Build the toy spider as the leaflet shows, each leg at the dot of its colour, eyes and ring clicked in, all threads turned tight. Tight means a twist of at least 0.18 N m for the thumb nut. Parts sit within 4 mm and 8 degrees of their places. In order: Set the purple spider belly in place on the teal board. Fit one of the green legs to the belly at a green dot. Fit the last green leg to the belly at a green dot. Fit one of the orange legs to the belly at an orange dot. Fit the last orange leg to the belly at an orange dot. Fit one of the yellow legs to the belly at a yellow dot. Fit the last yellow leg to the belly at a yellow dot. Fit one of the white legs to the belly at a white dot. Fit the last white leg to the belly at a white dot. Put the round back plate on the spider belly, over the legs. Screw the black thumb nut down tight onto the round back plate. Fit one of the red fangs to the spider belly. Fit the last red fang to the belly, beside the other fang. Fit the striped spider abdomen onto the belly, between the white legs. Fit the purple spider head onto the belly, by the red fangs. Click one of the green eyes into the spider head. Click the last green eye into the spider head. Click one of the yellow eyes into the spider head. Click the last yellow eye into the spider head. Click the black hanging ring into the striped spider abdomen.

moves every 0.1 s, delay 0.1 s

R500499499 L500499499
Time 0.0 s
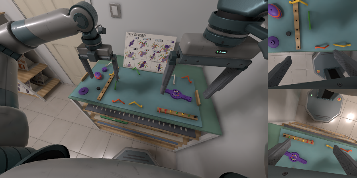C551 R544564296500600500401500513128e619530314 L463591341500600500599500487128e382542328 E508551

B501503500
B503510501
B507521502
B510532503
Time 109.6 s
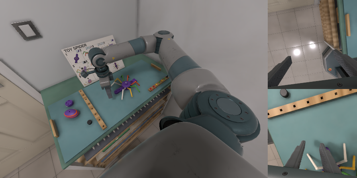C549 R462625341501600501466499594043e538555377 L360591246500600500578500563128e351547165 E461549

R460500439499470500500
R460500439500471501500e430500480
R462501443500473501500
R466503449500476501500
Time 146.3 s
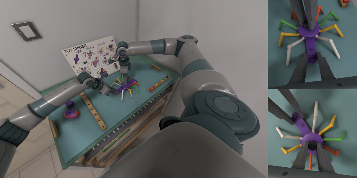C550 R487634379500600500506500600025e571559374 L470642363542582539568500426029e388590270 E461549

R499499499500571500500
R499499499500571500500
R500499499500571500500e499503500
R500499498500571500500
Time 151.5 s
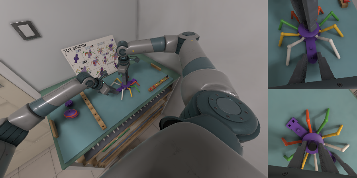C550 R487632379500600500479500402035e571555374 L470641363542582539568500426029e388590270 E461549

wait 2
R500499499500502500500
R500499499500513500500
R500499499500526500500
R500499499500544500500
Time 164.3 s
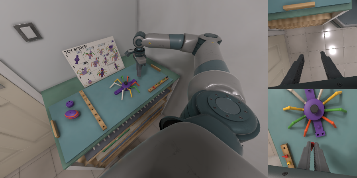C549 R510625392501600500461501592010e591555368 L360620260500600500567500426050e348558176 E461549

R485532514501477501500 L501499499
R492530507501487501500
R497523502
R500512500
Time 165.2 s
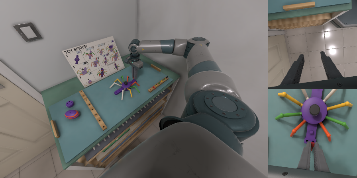C549 R504637398500600500433500574010e584560370 L361620260500600500567500426050e348558176 E461549

R500500499500499500500
R499502500
R499504500
R499506500500499500500
R500506499
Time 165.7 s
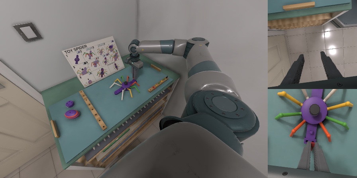C549 R504638398500600500432500573010e584561370 L361620260500600500567500426050e348558176 E461549

R500506499
R500506499
R500505499
hold
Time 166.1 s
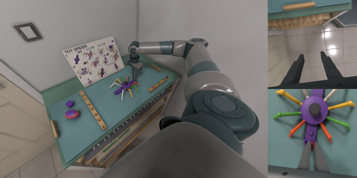C549 R504641398500600500432500573010e584562370 L361620260500600500567500426050e348558176 E461549

hold
hold
R501499499500500500510
R501499499500500500508
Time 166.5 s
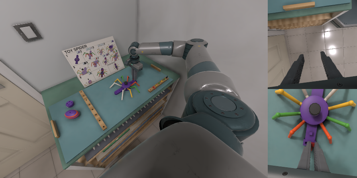C549 R503642398500600500432500573010e584562370 L361620260500600500567500426050e348558176 E461549

hold
hold
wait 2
R500489500
R501477499500501500500
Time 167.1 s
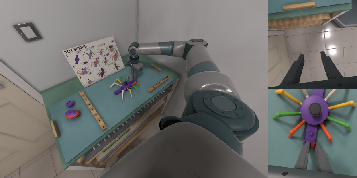C549 R504642398500600500432500573018e584562370 L361620260500600500567500426050e348558176 E461549

R505464497500505500500
R511459493501512499500
R523467486501525499500
R533478479501539499505
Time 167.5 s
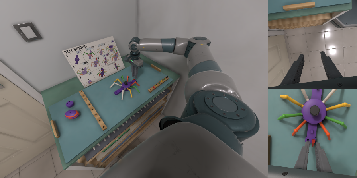C549 R505632397500600500436500576018e586559370 L361620260500600500567500426050e348558176 E461549

R544490473500551498500
R550495469500557498500
R553498467500561497500
R553499466499562497500
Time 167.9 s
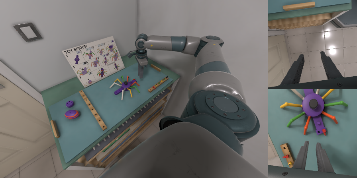C549 R517627390502600501481499598023e598557364 L361620260500600500567500426050e348558176 E461549

R550500468499559498500
R546500470499555498500
R538504475499545498500
R529509481498535499500
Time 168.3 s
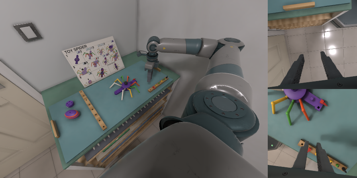C549 R534627379504600498548500588023e613556355 L360620260500600500567500426050e348558176 E461549

R518512488499521499500
R509512493499511499500
R503507497
hold
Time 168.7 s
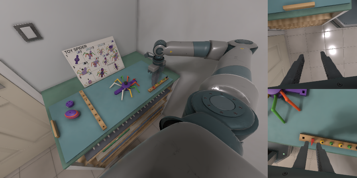C549 R542631374505600496573500568023e619555350 L360620260500600500567500426050e348558176 E461549

R501501499
hold
hold
hold
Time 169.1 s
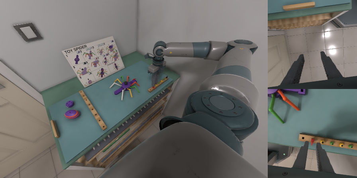C549 R542632374505600495574500567023e619555350 L360620260500600500567500426050e348558176 E461549

R501506498500502501500
R502514497500504501500
R502519497500504500500
R501520498
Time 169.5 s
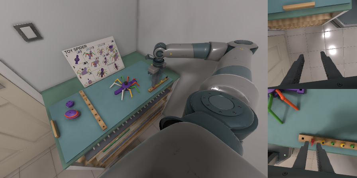C549 R542635374504600495575500566023e619555349 L360620260500600500567500426050e348558176 E461549

R500516499
R500511500
hold
R501502499
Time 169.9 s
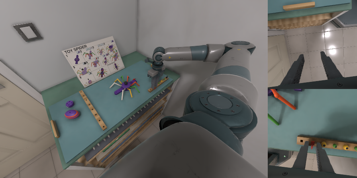C549 R542640374505600495576500565023e618557350 L360620260500600500567500426050e348558176 E461549

hold
R501500499501500500477
R500499499
hold
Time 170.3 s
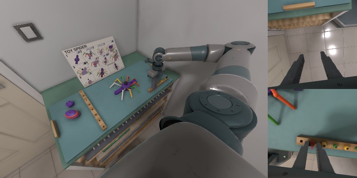C549 R543640374505600495576500565011e618557350 L360620260500600500567500426050e348558176 E461549

hold
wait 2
R500490499
R500479499
R498464501500497501500
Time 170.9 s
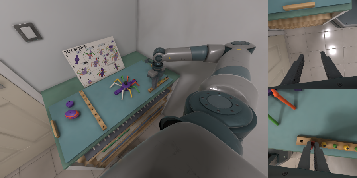C549 R542640374505600496576499565010e619557350 L360620260500600500567500426050e348558176 E461549

R495455502500492501500
R486458508500482501500
R477468513500470500500e478497519 Le499500501
R467482519500458501500e469499527
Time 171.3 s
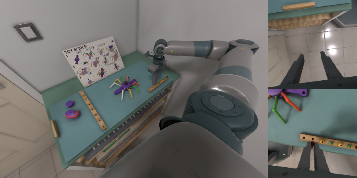C549 R541627375504600496571500571010e619555350 L360620260500600500567500426050e348558176 E461549

R461491523501449501500e464499529
R457496524501444502500
R456498525501442503500
R455499524501442503500
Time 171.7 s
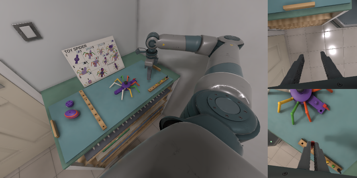C549 R529622382504600498525501597010e608554358 L360619260500600500567500426050e348558176 E461549

R456500524500443503500
R461506521500448502500
R466515518500455502500e468504516
R475526514500466502500
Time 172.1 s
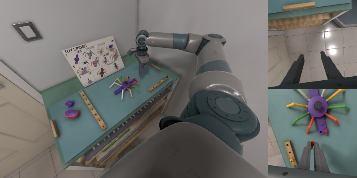C549 R514622390501600500460501592010e595555366 L360619260500600500567500426050e348558176 E461549

R483532509500477502500
R491530505501487501500
R496523502
R499512500
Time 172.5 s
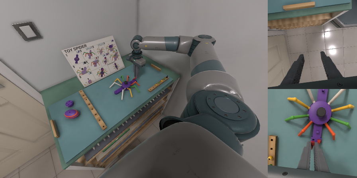C549 R507632394500600499433501574010e588558369 L361619260500600500567500426050e348558176 E461549

hold
hold
hold
R501500499
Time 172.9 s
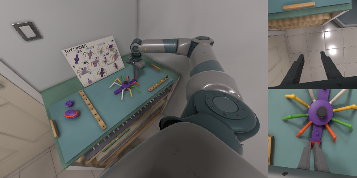C549 R507635394500600500432500573010e588559369 L361619260500600500567500426050e348558176 E461549

R501502500
R502504500
R502505500
R501505499
R501505499
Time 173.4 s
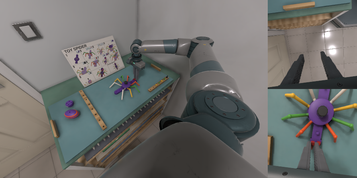C549 R507636394500600500432500573010e588559369 L361619260500600500567500426050e348558176 E461549

R500504499
R500503499
hold
hold
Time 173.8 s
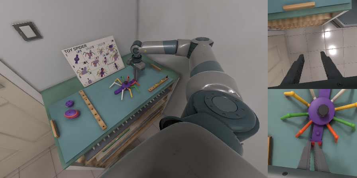C549 R507638394500600500432500573010e588560369 L360619260500600500567500426050e348558176 E461549

hold
R501499499500500500510
R501499499500500500508
hold
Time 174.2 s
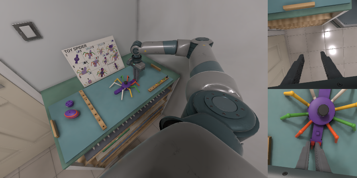C549 R507638394500600500432500573020e588560369 L361619260500600500567500426050e348558176 E461549

hold
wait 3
R500489499
R499478498
R494467495500501500500
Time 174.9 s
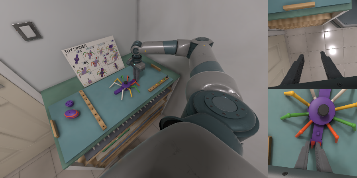C549 R507638394500600500432500573018e588560369 L361619260500600500567500426050e348558176 E461549

R488464490500503500500
R474472480500506500500
R462483470500508500540
R451493462500510500540e456497515
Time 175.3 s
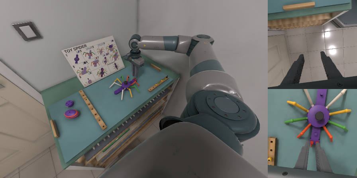C549 R503628392500600500434500575018e586557370 L360619260500600500567500426050e348558176 E461549

R446497458500511500540e451501515 Le500498502
R443498455500512500520e445502514
R442499454500513500500e441504512
R442500454500513500500e436503510
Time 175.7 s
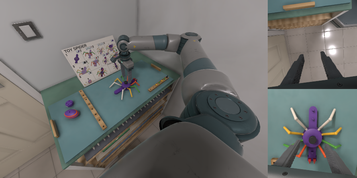C549 R486626379500600501444500583074e571557374 L361619260500600500567500426050e348557176 E461549

R442499454499512500500e435504507
R442499454499512501500e435502504
R442499454500512501500e432504500
R442499454500512501500e433504497
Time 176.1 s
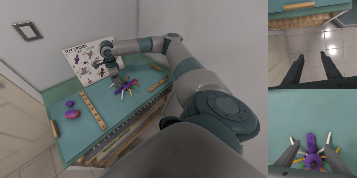C549 R467626363501600500457500590074e550558377 L361619260500600500567500426050e349557176 E461549

R443499454500512501500e431503493
R443499455500513501500
R443499455500513501500
R442499455500512501500
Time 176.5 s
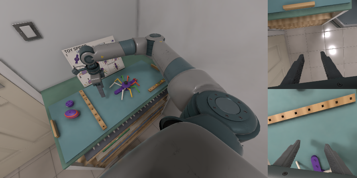C549 R447626348501600500470500595074e527558376 L361619260500600500567500426050e349557176 E461549

R442500455500512501500
R443500455500512501500
R444499455500512501500
R446499457500512501500
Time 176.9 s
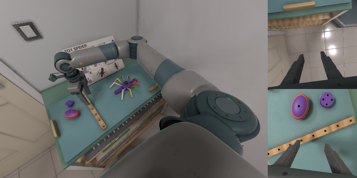C549 R428626333501600500484500599074e505559369 L361619260500600500567500426050e349557176 E461549

R450499460500511501500
R459503468500509501500
R470507476500506501500
R482511485500504501500
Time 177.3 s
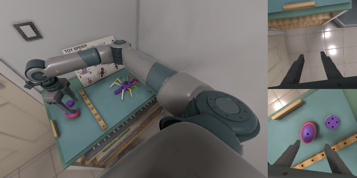C549 R410626320501600500497500600074e486560358 L361619260500600500567500426050e349557176 E461549

R491511492
hold
R500503499
hold
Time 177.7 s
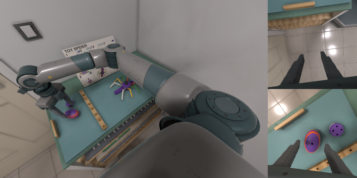C549 R405630316501600500501500600074e481562354 L361619260500600500567500426050e349557176 E461549

hold
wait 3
R502499501
hold
hold
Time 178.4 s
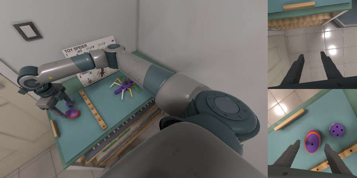C549 R405630316500600500501500600074e481562355 L361619260500600500567500426050e349557176 E461549

hold
R502507500
R502515499
R502522499
R502522500
